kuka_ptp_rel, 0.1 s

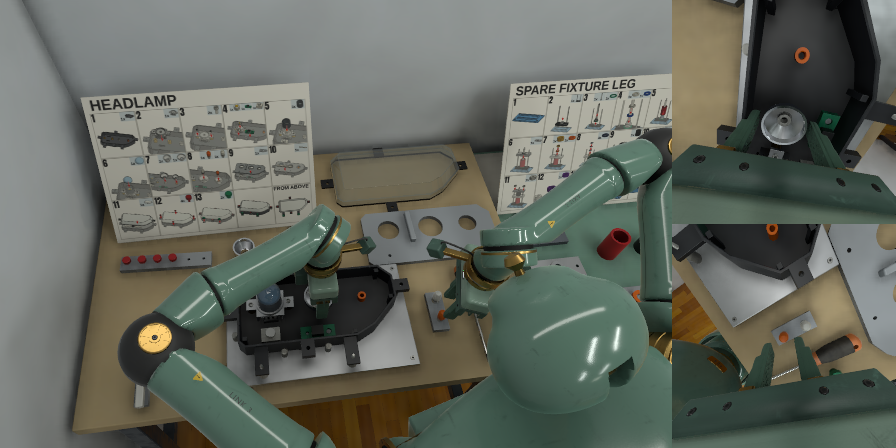R joints 132 30 -99 136 -103 83 -159, 372 -59 84, 10 15 -98, 86 -51 1, 30. L joints 121 39 -101 114 -113 101 -62, 490 152 45, 0 1 -100, -97 23 0, 65. Torso joints 170. Base. Camera 89 314 902, 52 -24 -82, -37 -93 4

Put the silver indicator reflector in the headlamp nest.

L: PTP_REL {A1 0.16, A2 0.05, A3 0.07, A4 0.06, A5 0.10, A6 0.14, A7 -0.06}
L: GRIP(71.9)
